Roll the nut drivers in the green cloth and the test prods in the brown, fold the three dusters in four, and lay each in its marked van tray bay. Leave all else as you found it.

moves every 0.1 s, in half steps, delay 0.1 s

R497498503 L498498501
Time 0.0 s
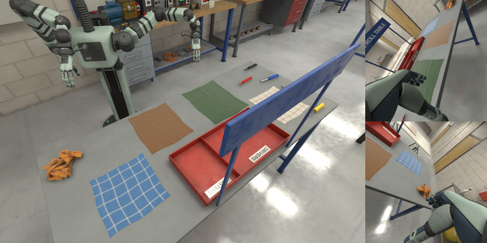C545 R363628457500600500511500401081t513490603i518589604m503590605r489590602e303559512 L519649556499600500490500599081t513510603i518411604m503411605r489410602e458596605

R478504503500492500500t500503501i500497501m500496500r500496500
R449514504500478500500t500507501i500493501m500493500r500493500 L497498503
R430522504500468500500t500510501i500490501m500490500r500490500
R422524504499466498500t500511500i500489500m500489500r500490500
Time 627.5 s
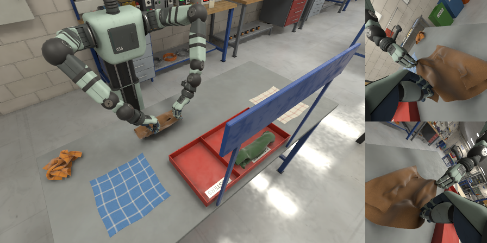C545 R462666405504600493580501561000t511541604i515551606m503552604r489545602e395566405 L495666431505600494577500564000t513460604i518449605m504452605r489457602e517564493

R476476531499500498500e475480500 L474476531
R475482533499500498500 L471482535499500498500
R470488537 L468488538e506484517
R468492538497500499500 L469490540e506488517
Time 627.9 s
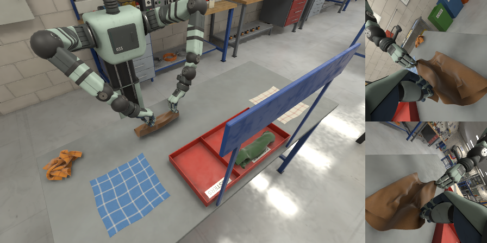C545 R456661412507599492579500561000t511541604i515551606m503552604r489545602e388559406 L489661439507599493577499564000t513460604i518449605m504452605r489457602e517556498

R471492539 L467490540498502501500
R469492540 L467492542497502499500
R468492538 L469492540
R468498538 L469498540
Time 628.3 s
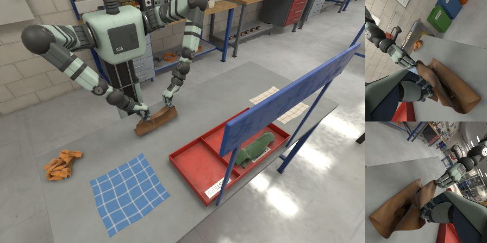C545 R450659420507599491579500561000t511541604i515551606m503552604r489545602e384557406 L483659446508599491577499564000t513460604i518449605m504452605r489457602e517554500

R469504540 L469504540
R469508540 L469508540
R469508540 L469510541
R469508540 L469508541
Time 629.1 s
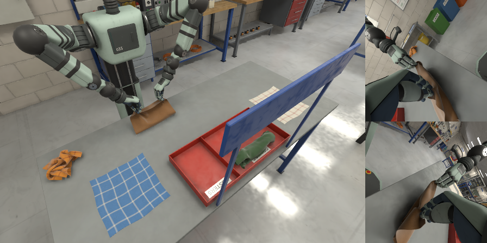C545 R436663436507599491579500561000t511541604i515551606m503552604r489545602e379558405 L469663463508599491577499563000t513460604i518449605m504452605r489457602e519556500

R484516522 L482516523503498501500
R482516523 L482516523
R480516523501500502500 L481516525
R481516525 L481516525
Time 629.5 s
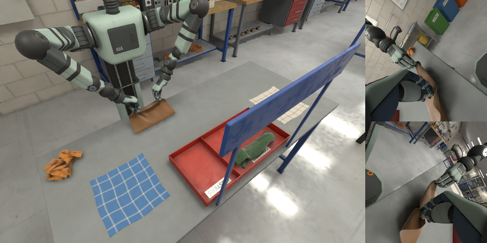C545 R433666440507599491579500561000t511541604i515551606m503552604r489545602e379561404 L466666467507599493577499564000t513460604i518449605m504452605r489457602e519560499

R482516523e496526493 L483516525
R487518517 L485518519501500502500
R488520514 L488520514
R489520512 L491520511
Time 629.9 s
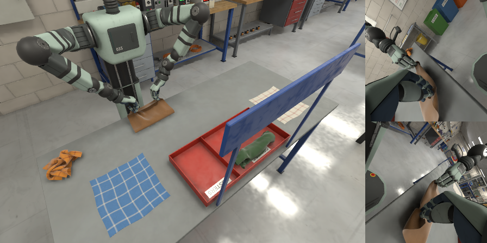C545 R429671445506599491579500561000t511541604i515551606m503552604r489545602e378567402 L462670472507600493577499564000t513460604i518449605m504452605r489457602e521567497

R489518512 L492518513
R491518511 L490518514
R490520514 L490518514
R490520514 L489520512
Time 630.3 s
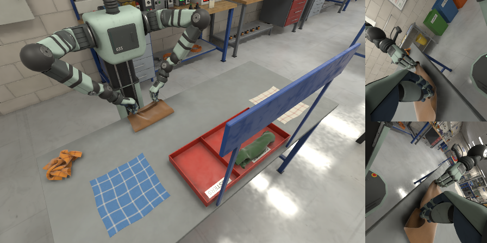C545 R428675446506599491579500561000t511541604i515551606m503552604r489545602e378571402 L460674474507600493577499564000t513460604i518449605m504452605r489457602e522572497

R491518511 L489518512
R494510508 L494510508
hold
hold
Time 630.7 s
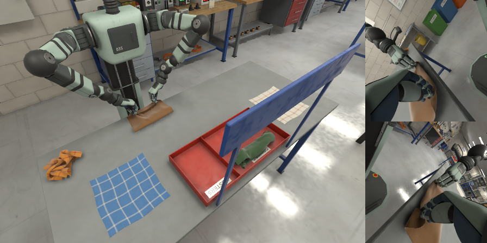C545 R426678449506599491579500561000t511541604i515551606m503552604r489545602e379575401 L458678476507600493577499564000t513460604i518449605m504452605r489457602e522577496

hold
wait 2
R502500499 L500500500
hold
hold
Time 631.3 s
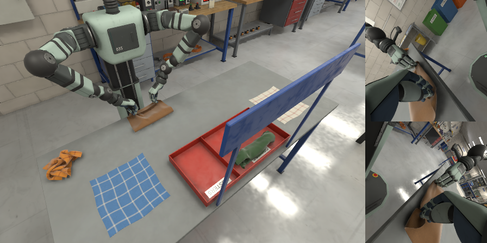C545 R426678448506599491579500561000t511541604i515551606m503552604r489545602e379575401 L459678476507600493577499564000t513460604i518449605m504452605r489457602e522577496

hold
hold
R499504503 L498506501
R501510502 L500512500
R503514501 L500514500497500499500
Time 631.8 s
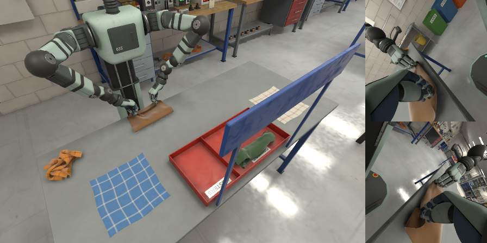C545 R427679448506599491579500561000t511541604i515551606m503552604r489545602e379576401 L459679476507600493577499564000t513460604i518449605m504452605r489457602e522578496

R503514501502498499500 L502514499
R500512500 L502514499
R500510500 L500514500
R501508502 L498508501
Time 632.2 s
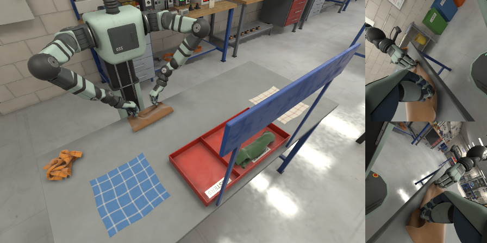C545 R427682448507599492579500561000t511541604i515551606m503552604r489545602e380578401 L459682475507599492577500564000t513460604i518449605m504452605r489457602e522581496

hold
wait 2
Rt504521489i502482493m501496499r500502501 Lt503478488i499514494m500507496r500498500
Rt503504497i502493497m501501500r500508501 Lt501495496i499505498m500499499r500492500
Rt501485501i502505499m501507501r500510500 Lt500514500i500494500m499490500r500486500
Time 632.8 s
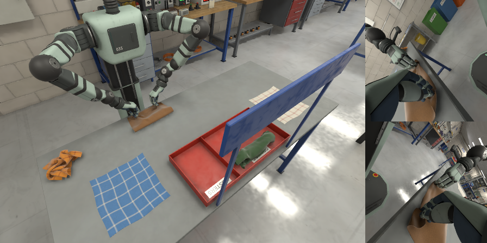C545 R427683448507599492579500561000t512541604i516551606m503552604r489545602e380579401 L459683475507599492577500564000t513460604i518449605m504452605r489456602e522582495

Rt500480500i500510499m500509501r500513500 Lt500517500i500490500m500488500r500485500
Rt500475500i500511500m500509501r500510500 Lt500524501i500488501m500488501
Rt500485500i500507500m500504500 Lt499515500i500493500m500494500
Rt500493500i500502500m500501500 Lt500507500i500498500m500498500
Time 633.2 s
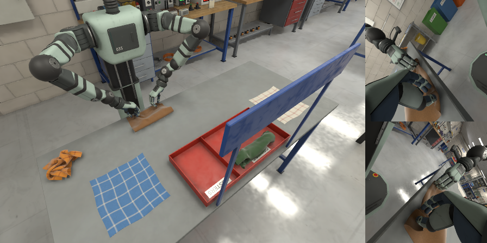C545 R427683448507599492579500561022t513524604i518559605m503559605r489558602e380579401 L459683475507599492577500564022t513475604i518441605m504441605r489441602e522582495

Lt500501500
Rt500501500
hold
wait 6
R496482501505506503500 L499484504504496505500
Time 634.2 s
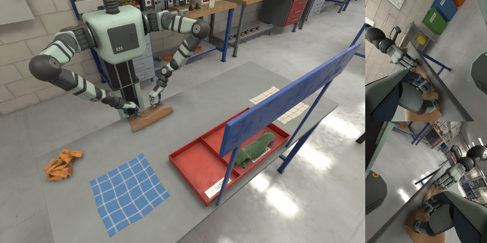C545 R427683448507599492579500561030t513518604i518561605m504561605r489561602e380579401 L459683475507599492577500564031t513482604i518439605m504439605r489439602e522582495

R494466502508512506500 L500468506508492510500
R494462502509512508500 L500462506509490510500
R496466501509510510500 L500464506509490510500e504460513
R496478501506506506500 L499478504506494506500e503476510
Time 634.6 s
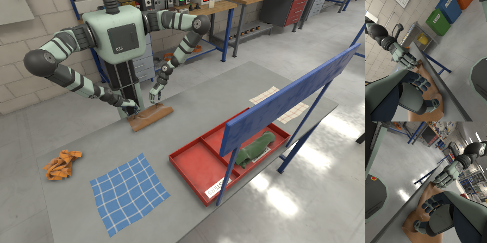C545 R426676448502600498583500555030t513518604i518561605m503561605r489561602e379572401 L459677476501600498573501568031t513482604i518439605m504439605r489439602e523574498

R499492503503502501500 Le501490502
hold
hold
L499498503
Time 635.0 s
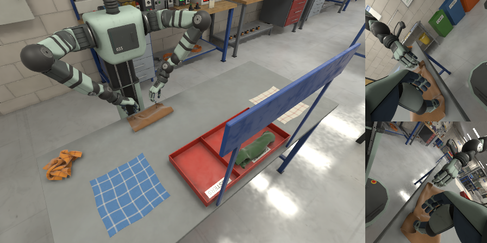C545 R426675448500600500584500554030t513518604i518561605m503561605r489561602e378571402 L459675476499600500572501570031t513482604i518439605m504439605r489439602e523573498

R500498500500502500500t500497500i500502500m500503500r500503500 L501498502500498500500t500502500i500498500m500498500r500497500
R503494495500514500500t500494500i500506500m500506500r500506500 L508494498500486500500t500505500i500494500m500495500r500494500
R505490490500526500500t500490500i500509500m500509500r500509500 L515492493500476500500t500509500i500491500m500492500r500491500
R505490488500530500500t500489500i500511500m500511500r500511500 L518490492500472500500t500511500i500490500m500490500r500489500
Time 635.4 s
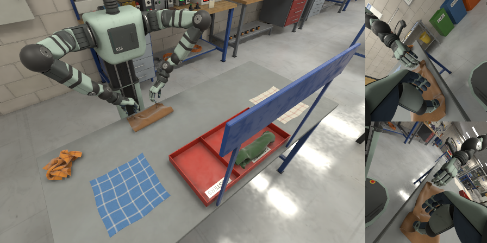C545 R426674448500600500587500550034t513516604i518563605m503563605r489563602e377570402 L460674476499600500569501573034t513484604i518437605m504437605r489437602e523573499

R504490486499530498500t500488500i500511500m500511500r500512500 L519490494499470498500t500512500i500489500m500489500r500489500
R506490485499530498500t500490500i500509500m500509500r500509500 L519488494499470498500t500510500i500491500m500490500r500490500
R506488485500530500500 L518488492500470500500
R504488486498530501500 L518490492500470500500
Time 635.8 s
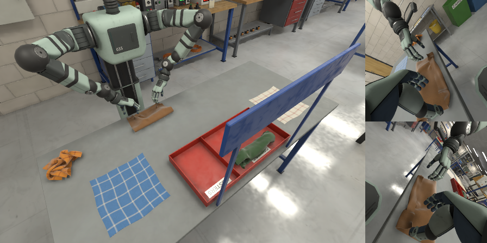C545 R428672445500600500596499529060t513503604i518576605m503576605r489577603e373571402 L464672474500600500551500586060t513497605i518424605m503424605r489424602e525572502

R505490488498532501500 L518490492500472500500
R505490488500530500500 L518490492500472500500
R504490486500530500500 L518490492500470500500
R506490485499530498500 L518490492500470500500
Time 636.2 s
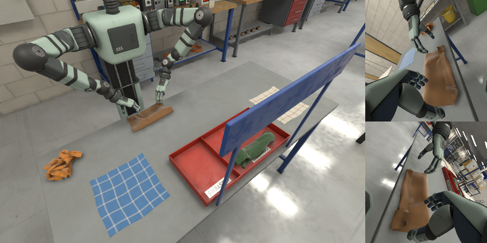C545 R429670441500600500600500506066t513500604i518578605m503578605r489579603e373570402 L468670472500600500531500595066t513500604i518422605m503421605r489421602e525570503

R506490487499532498500e506500500 L517490493500470500500
R509496489502532499500e516500499 L511496488500470500500
R515502489502532499500 L502504480501468502500
R517504488503534497500 L499506477499466504500
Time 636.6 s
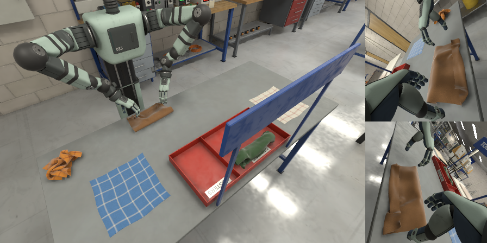C545 R431668438501600501598500479066t513500604i518578605m503578605r489579603e376569402 L472669469499600500505500600066t513500604i518422605m503421605r489421602e519566495

R517504488503534497500 L501506477499466504500
R515506489504534499500 L500506479499466504500
R515504489503534497500 L500506479499466504500
R515502489503534497500 L500506479499464504500
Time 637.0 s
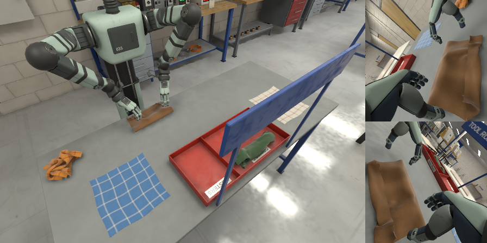C545 R435670435503600504589499455066t513500604i518578605m503578605r489579603e388568403 L472670464496600499480501598066t513500604i518422605m503421605r489421602e502561480

R516504491503534497500 L500506479499464504500
R518504490503536497500 L501504479497464505500
R520504489503536497500 L503506478497464505500e465518478
R520502489504534499500 L503506478499464504500e481526485
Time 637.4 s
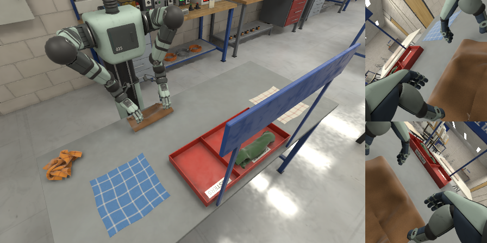C545 R438671433506600506577499436066t513500604i518578605m503578605r489579603e401566408 L472671459494600497458501591066t513500604i518422605m503421605r489421602e489562472

R518502490504532499500 L502504480499466504500e484520488
R511500494501522497500 L501502489499478503500e489512493
R502500499 L497500499
R496500501500502500500
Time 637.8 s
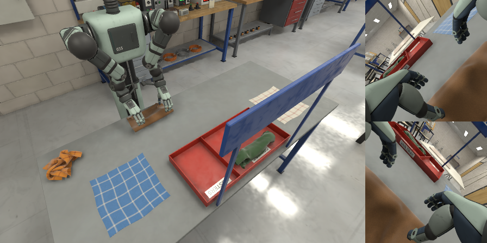C545 R442672430509599506561500421066t513500604i518578605m503578605r489579603e414566415 L473672454492599494439500579066t513500604i518422605m503421605r489421602e485566469

hold
hold
hold
hold
R500498506 L499500504
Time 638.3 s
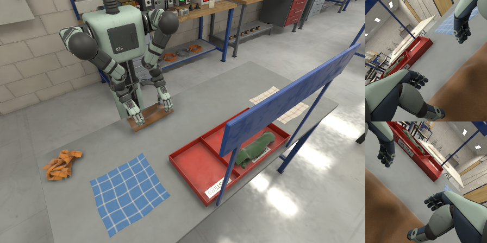C545 R442672430509599507561500421066t513500604i518578605m503578605r489579603e414566414 L473672454492599494439500579066t513500604i518422605m503421605r489421602e485566469

hold
R499500504
hold
hold
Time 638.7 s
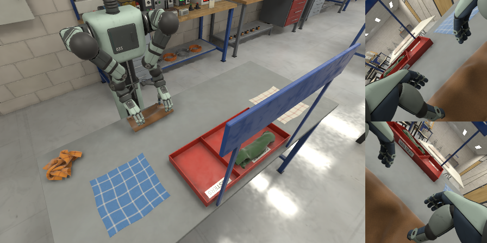C545 R442672430509599507561500421066t513500604i518578605m503578605r489579603e415566415 L473672454492599494439500579066t513500604i518422605m503421605r489421602e485566469

R486498488499490503500 L488504495e501514497
R472496473499478503500 L479508488501500497500e507530496
R468494466498474501500 L472510484503500497500e507534496
R470492466498476501500 L472510484e503532495
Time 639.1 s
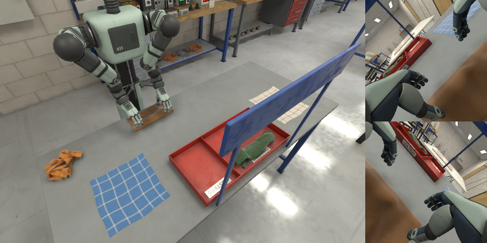C545 R437671425506600506570500429066t513500604i518578605m503578605r489579603e397565407 L470674452493600495439500579066t513500604i518422605m503421605r489421602e486570468

R471492468498474501500 L475510487501500497500e491526492
R473492469498474501500 L478510490501500497500e482520491
R473492469499474503500 L478510490501500497500e478516490
R476494470499474503500 L479510488501498497500e480516492
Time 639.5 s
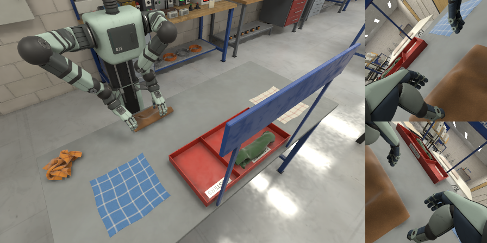C545 R432670419505600506581500441066t513500604i518578605m503578605r489579603e380564403 L465676449495600496439500579066t513500604i518422605m503421605r489421602e483574467

R481494475498470501500 L487512492e492522494
R488496481496470501500 L495514497e506524498
R493494483496470501500 L498514501e511524501
R493494483496470501500 L499516503e511526501
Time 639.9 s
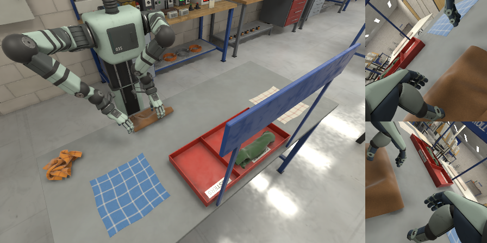C545 R428669412502600505593499463066t513500604i518578605m503578605r489579603e367562404 L462680447496600497438500578066t513500604i518422605m503421605r489421602e482580466

R490496482496470501500 L499516503e508522498
R491494484498472501500 L498514501
R493496492499482503500
L499502503
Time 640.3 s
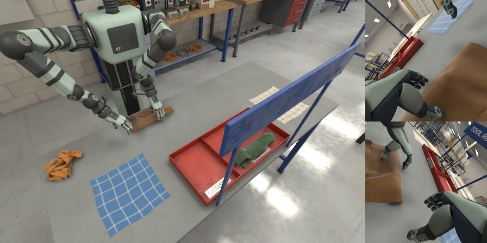C545 R426668409501600503598500481066t513500604i518578605m503578605r489579603e364561405 L462683447496600497438500578066t513500604i518422605m503421605r489421602e482583466

hold
hold
hold
hold
L501502502
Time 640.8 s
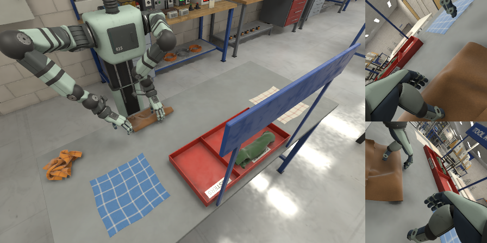C545 R426668409500600503598500482066t513500604i518578605m503578605r489579603e365560405 L462683447496600497438500578066t513500604i518422605m503421605r489421602e482583466

L501506504
L501508504
L499506504499502498500
L499506504
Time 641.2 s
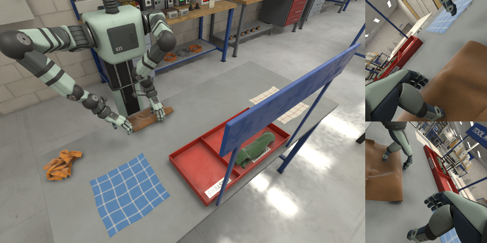C545 R426668409500600503598500482066t513500604i518578605m503578605r489579603e365560405 L462684447496600497438500579066t513500604i518422605m503421605r489421602e482584466

L501506502
L501504502
hold
hold
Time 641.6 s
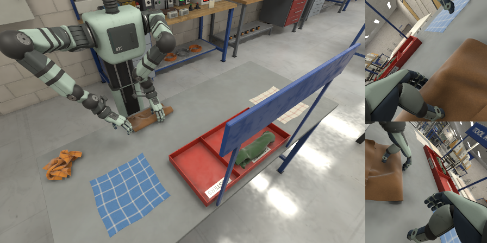C545 R426668409500600503598500482066t513500604i518578605m503578605r489579603e365560405 L462685447497600497439500579066t513500604i518422605m503421605r489421602e482585466

hold
Lt500498500i500502500m500502500r500501500
Lt500495500i500505500m500505500r500504500
Lt500495500i500505500
Lt500495500i500505500m500505500r500504500
Lt500495500i500505500m500505500r500504500
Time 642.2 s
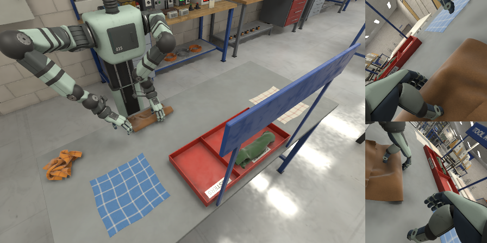C545 R426668409500600503598500482066t513500604i518578605m503578605r489579603e365560405 L462685447497600497439500579057t513496604i518427605m504426605r489424602e482585466

Lt500495500i500505500m500505500r500505500
Lt500495500i500505500m500505500r500505500
Lt500496500i500505500m500505500r500505500
Lt500496500i500505500m500505500r500505500
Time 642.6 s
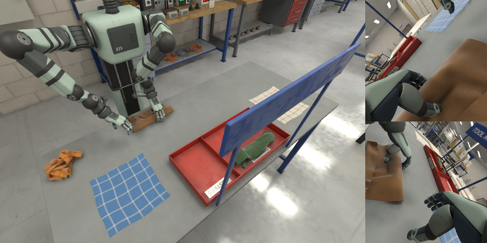C545 R426668409500600503598500482066t513500604i518578605m503578605r489579603e365560405 L462685447497600497439500579045t513490604i518433605m504432605r489430602e482585466

Lt500496500i500505500m500505500r500505500
Lt500496500i500505500m500505500r500505500
Lt500496500i500505500m500505500r500505500
Lt500495500i500505500m500505500r500505500
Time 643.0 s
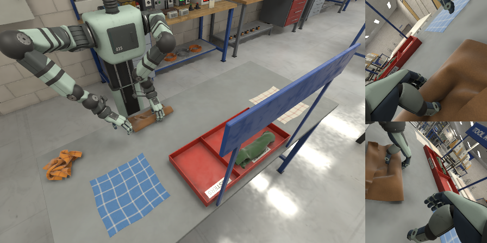C545 R426668409500600503598500482066t513500604i518578605m503578605r489579603e365560405 L462685447497600497439500579039t513489605i518437605m504437605r489436602e482585466

Li500505500m500505500r500506500
Lt500495500i500506500m500505500r500506500
Lt500495500i500506500m500505500r500506500
Lt500494500i500506500m500505500r500506500
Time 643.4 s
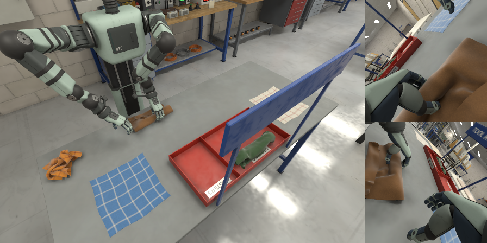C545 R426668409500600503598500482066t513500604i518578605m503578605r489579603e365560405 L462685447497600497439500579032t513486605i518442606m504442605r489442603e482585466

Lt500493500i500507500m500505500r500506500
Lt500498500i500508500m500505500r500507499
Lt500498499i500503499m500505500r500507499
Lm500505500r500507499
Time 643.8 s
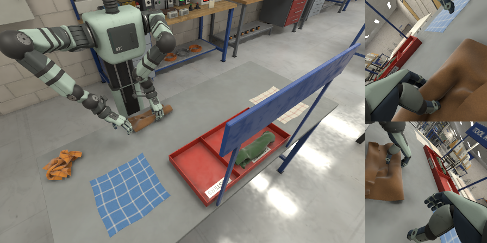C545 R426668409500600503598500482066t513500604i518578605m503578605r489579603e365560405 L462685447497600497439500579028t512488605i518446607m504449605r489449602e482585466

Lm500505500r501506500
Lm500505500r501506500
Lm500506500r500506500
Lm500506500r500506499
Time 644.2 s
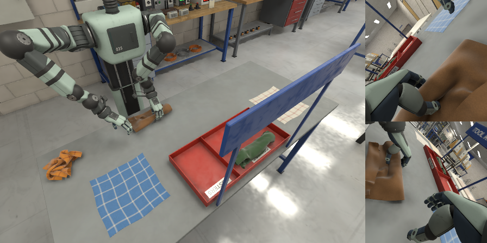C545 R426668409500600503598500482066t513500604i518578605m503578605r489579603e365560405 L462685447497600497439500579024t513487604i518446605m504454606r490455603e482585466

Lm500506500r500506499
Lm500506499
Lt500492500i500502500m500502499r500499500
Lt500486499i499505499m500502498r500499500
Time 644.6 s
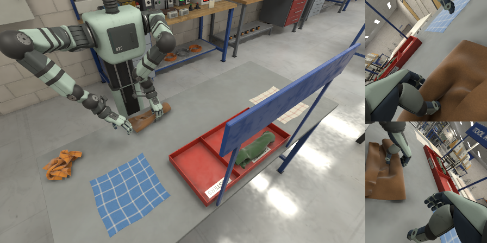C545 R426668409500600503598500482066t513500604i518578605m503578605r489579603e365560405 L462685447497600497439501579022t513487605i518447605m503458606r489460602e482585466

Lt500481497i499508498m500504497
Lt500481496i499508497m500506497r500501500
Lt500482496i500507498m501508497r500502500
hold
